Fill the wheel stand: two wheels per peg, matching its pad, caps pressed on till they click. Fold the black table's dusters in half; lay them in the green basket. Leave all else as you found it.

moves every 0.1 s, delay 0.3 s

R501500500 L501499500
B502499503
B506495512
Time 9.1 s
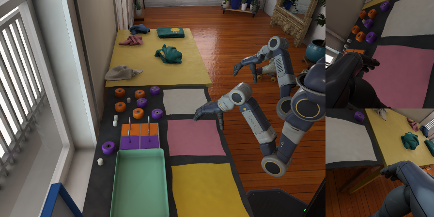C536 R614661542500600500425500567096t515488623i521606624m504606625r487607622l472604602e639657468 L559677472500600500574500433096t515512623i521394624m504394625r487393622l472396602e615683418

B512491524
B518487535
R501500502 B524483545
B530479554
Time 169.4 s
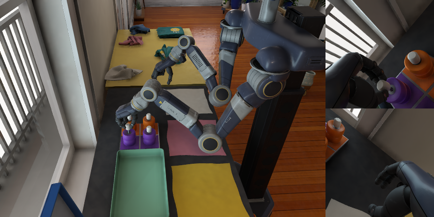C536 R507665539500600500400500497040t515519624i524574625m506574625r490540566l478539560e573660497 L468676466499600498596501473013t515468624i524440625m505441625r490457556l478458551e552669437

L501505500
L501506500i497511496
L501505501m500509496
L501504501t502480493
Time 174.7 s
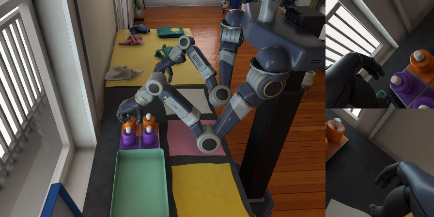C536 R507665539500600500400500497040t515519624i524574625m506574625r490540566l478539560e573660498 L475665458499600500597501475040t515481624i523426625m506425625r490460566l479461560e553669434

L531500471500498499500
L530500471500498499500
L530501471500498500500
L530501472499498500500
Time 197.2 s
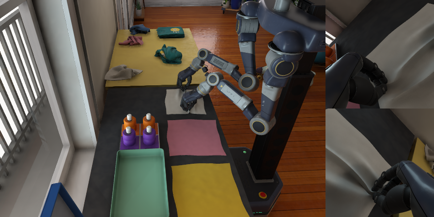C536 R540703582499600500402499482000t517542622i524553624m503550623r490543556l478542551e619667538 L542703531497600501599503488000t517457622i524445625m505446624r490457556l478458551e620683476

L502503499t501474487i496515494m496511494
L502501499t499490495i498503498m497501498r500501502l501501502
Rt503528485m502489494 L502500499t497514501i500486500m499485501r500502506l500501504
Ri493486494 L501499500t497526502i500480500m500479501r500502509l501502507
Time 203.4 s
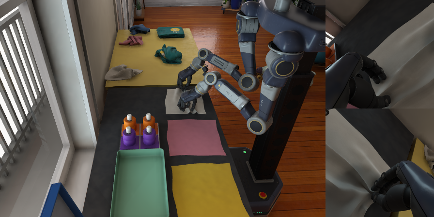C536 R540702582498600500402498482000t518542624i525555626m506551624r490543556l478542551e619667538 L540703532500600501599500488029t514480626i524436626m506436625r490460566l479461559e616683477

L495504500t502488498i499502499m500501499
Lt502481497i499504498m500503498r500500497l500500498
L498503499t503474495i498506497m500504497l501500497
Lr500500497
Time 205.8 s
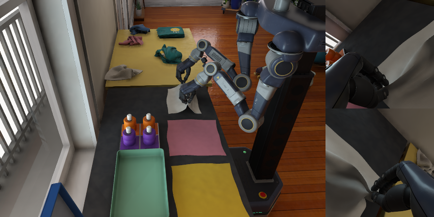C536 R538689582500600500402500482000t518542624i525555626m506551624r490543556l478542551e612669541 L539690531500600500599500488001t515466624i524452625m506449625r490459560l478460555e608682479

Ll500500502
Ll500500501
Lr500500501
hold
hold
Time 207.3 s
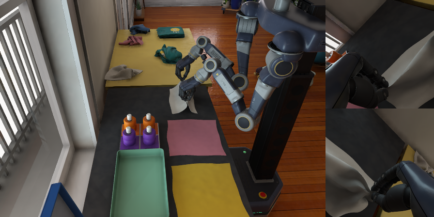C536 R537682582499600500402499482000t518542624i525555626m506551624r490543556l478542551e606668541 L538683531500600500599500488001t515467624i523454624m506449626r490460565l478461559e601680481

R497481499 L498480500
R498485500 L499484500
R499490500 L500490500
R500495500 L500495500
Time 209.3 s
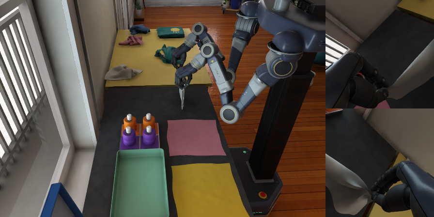C536 R530666582499600500402500482000t518542624i525555626m506551624r490543556l478542551e588660540 L531666531500600500599500488001t515467624i523454624m506449626r490460565l478461559e585673486

hold
hold
B500501500
B500507500
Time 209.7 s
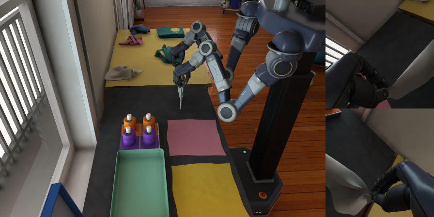C536 R529664582499600500402500482000t518542624i525555626m506551624r490543556l478542551e587660540 L530664531500600500599500488001t515467624i523454624m506449626r490460565l478461559e584672486

B500516500
B501526500
B501536500
B501544499
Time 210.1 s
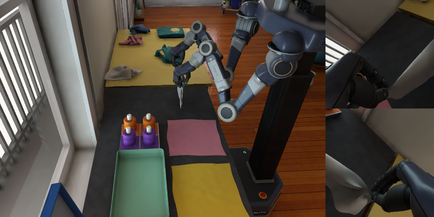C536 R529664581499600500402499482000t518542624i525555626m506551624r490543556l478542551e587660537 L530664530500600499599500488001t515467624i523454624m506449626r490460565l478461559e584672483

B501551499
B501557500
R501500500500500499500 B501562500
B502565499
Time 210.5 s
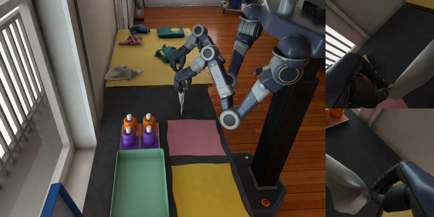C536 R529664563499600500402499482000t518542624i525555626m506551624r490543556l478542551e587660518 L530664512500600500599500488001t515467624i523454624m506449626r490460565l478461559e584672464

B502567499
L501500499 B501567500
R501499500 B501565500
B501562499
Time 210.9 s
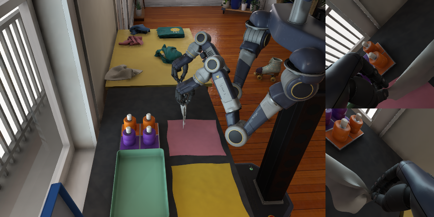C536 R529664536500600500402500483000t518542624i525555626m506551624r490543556l478542551e587660490 L531664485500600500599500488001t515467624i523454624m506449626r490460565l478461559e584672436

B501558499
B501552500
B501545500
B501537500
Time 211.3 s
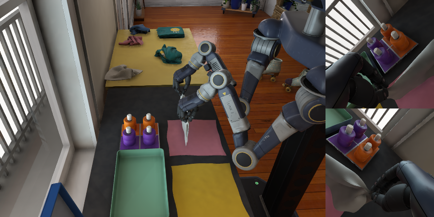C536 R530664507500600500401500483000t518542624i525555626m506551624r490543556l478542551e587660463 L531664456500600500599500488001t515467624i523454624m506449626r490460565l478461559e584672408

B501528500
B501518500
B500508500
hold
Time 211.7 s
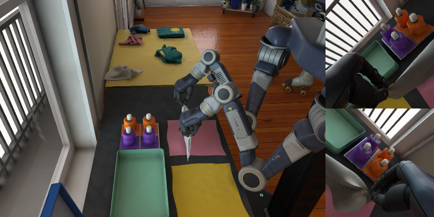C536 R529664488500600501401500483000t518542624i525555626m506551624r490543556l478542551e587660446 L531664437500600500599500488001t515467624i523454624m506449626r490460565l478461559e584672391

hold
hold
Lt500498500
hold
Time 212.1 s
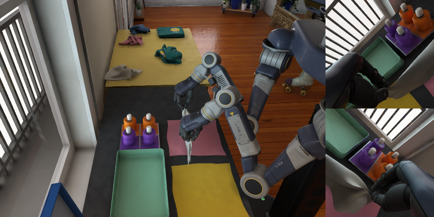C536 R529664485500600500401500483000t518542624i525555626m506551624r490543556l478542551e587660444 L531664435500600500599500488001t515467624i523454624m506449626r490460565l478461559e584672389

hold
hold
hold
hold
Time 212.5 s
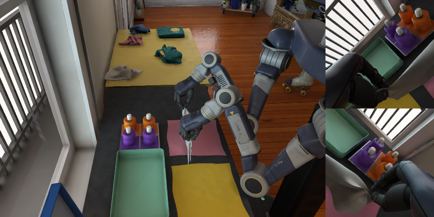C536 R529664485500600500401500483000t518542624i525555626m506551624r490543556l478542551e587660444 L531664434500600500599500488001t515468625i523454624m506449626r490460565l478461559e584672389

hold
hold
hold
hold
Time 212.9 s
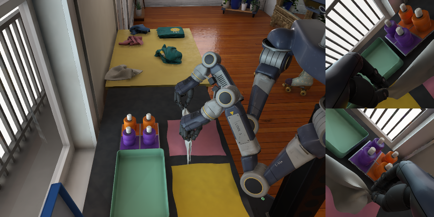C536 R529664485500600500401500483000t518542624i525555626m506551624r490543556l478542551e587660444 L531664435500600500599500488001t515468625i523454624m506449626r490460565l478461559e584672389

hold
hold
hold
hold
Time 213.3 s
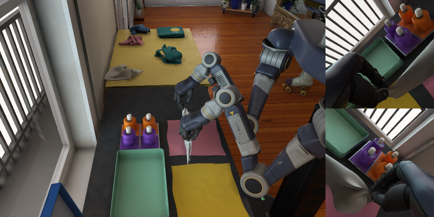C536 R529664485500600500401500483000t518542624i525555626m506551624r490543556l478542551e587660444 L531664434500600500599500488001t515468625i523454624m506449626r490460565l478461559e584672389

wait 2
R500499493 L500499493
R499499486 L499499486
R498499478 L498499477
R497499471 L497499471
R496499467 L496499467
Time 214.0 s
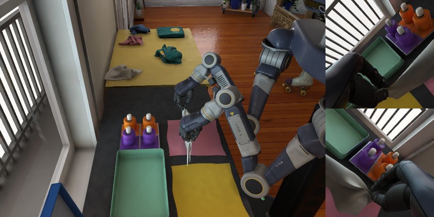C536 R529664483500600500401500483000t518542624i525555626m506551624r490543556l478542551e589660442 L531664432500600500599500488001t515468625i523454624m506449626r490460565l478461559e585672388

R495499465e518499489 L496499466
R495499465e517497490 L495499465
R496499465e516498492 L495499465
R496499466e514498493 L496499466
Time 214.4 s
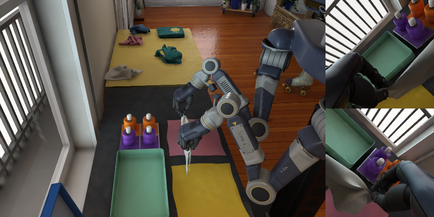C536 R526664469500600500401500483000t518542624i525555626m506551624r490543556l478542551e597660438 L528664418500600500599500488001t515468625i523454624m506449626r490460565l478461559e588674383

R496499466500499501500e512497493 L496499466
R496499466 L495498466
R495499466 L495498466
R492499468 L492499468
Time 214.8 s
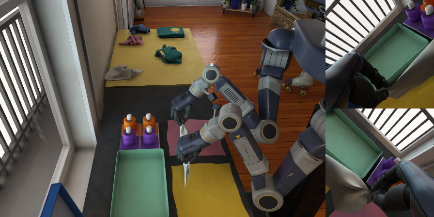C536 R524664453500600500402500482000t518542624i525555626m506551624r490543556l478542551e603659435 L525664402500600500599500488001t515468625i523454624m506449626r490460565l478461559e590675378

R488500472 L489500472500499500500
R482500481 L483500480
R477501489 L477501488
R475502495 L474501495
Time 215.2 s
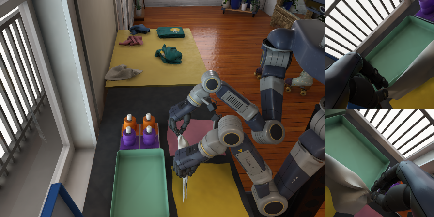C536 R520664439500600501402500482000t518542624i525555626m506551624r490543556l478542551e605657432 L521664388500600500599500488001t515468625i523453624m506449626r490460565l478461559e589675374

R475502499e483489497 L475502499
R476502500499500501500 L476502500
R477503500 L477503500
R479506500 L479506500
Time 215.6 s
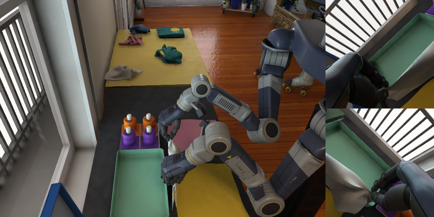C536 R508665436500600501402500482000t518542624i525555626m506551624r490543556l478542551e598653431 L510665385501600500599499488001t515467625i523453624m506449626r490460565l478461559e584672372

R480508500 L480507500
R482509500 L482509500
R485510500 L484510500
R486510500 L486510500
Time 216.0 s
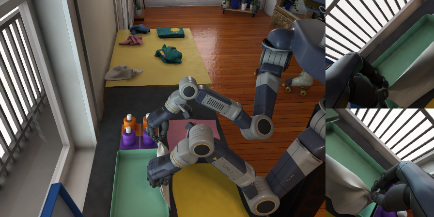C536 R498667435500600500402500482000t518542624i525555626m506551624r490543556l478542551e591651432 L500667384501600500599499488001t515467625i523453625m506449626r490460565l478461559e580669372

R486511500 L487510500
R487511500 L487511500
R488512500 L488512500
R488512501 L488512500
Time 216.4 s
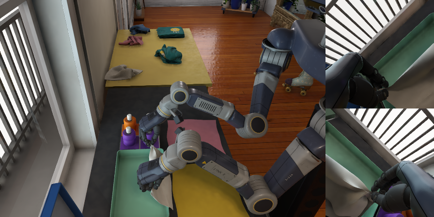C536 R491672435500600500402500482000t518542624i525555626m506551624r490543556l478542551e587650434 L493672384501600500599499488001t515467625i523453625m506449626r490460565l478461559e579668372

R489512501 L489511500
R490511500 L489511500
R490511500 L490512500
R490511500e492496502 L491512501
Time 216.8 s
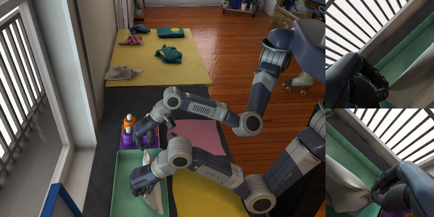C536 R485678435500600500402500482000t518542624i525555626m506551624r490543556l478542551e584650436 L487678384501600500599499488001t515467625i523453625m506449626r490460565l478461559e578667373

R491512500 L491511501
R492511500 L491510500
R492511501 L492510500
R493510501 L493511500
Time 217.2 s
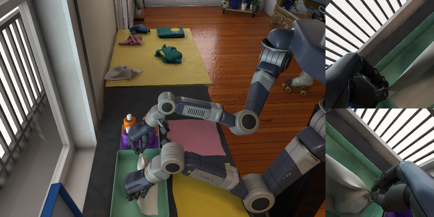C536 R480683435500600500402500482000t518542624i525555626m506551624r490543556l478542551e581649438 L482683384501600500599499488001t515467625i523453625m506449626r490460565l478461559e577667373

R493510500 L493511500
R494510500 L494510500
R494510501 L494510501
R494510500 L494510501
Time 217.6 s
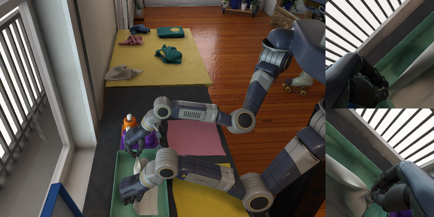C536 R477688435500600500402500482000t518542624i525555626m506551624r490543556l478542551e579649440 L478689384500600500599500488001t515467625i523453625m506449626r490460565l478461559e576666373

R494510500 L494509500
R493509501 L494509500
R494508501 L494508500
R494507501 L494507500
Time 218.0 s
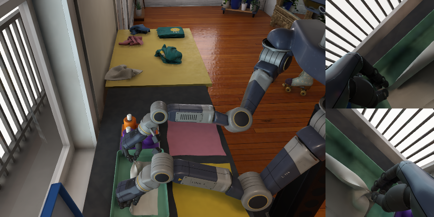C536 R473693435500600500402500482000t518542624i525555626m506551624r490543556l478542551e576649442 L475693383501600500599499489001t515467625i523453625m506449626r490460565l478461559e575665373

R495507500 L495506500
R495506500 L495506501
R496506500 L495506501
R495505501 L495505500
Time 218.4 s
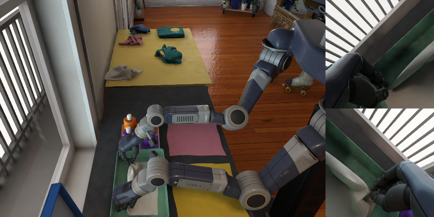C536 R470697435500600500402500482000t518542624i525555626m506551624r490543556l478542551e574649444 L472697383500600500599500488001t515467625i523453625m506449626r490460565l478461559e573664374

R496505501 L496504500
L498503500
R500500501
hold
